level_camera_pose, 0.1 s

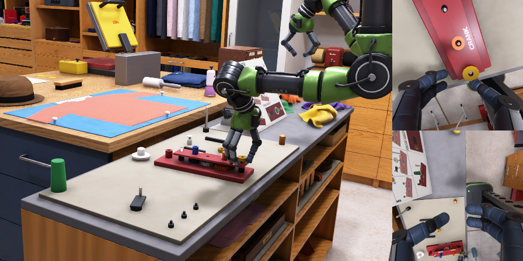R 385 156 1629, 5 100 -3, 88 -5 -47, 25, tips 0 -22 129, 12 21 131, -12 21 131. L 146 403 1176, -3 100 -2, 80 4 60, 39, tips 0 30 146, 12 -26 146, -12 -26 146. Base. Camera 480, 1 27 96, 100 -5 0
R596539657505600497588495453025t500500500i500500500m500500500 L536601544497600498580504560039t500500500i500500500m500500500 B500500500

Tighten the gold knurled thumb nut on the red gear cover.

R596539657505600497588494453025m500499500 L531601542497600497580504560035t500496499
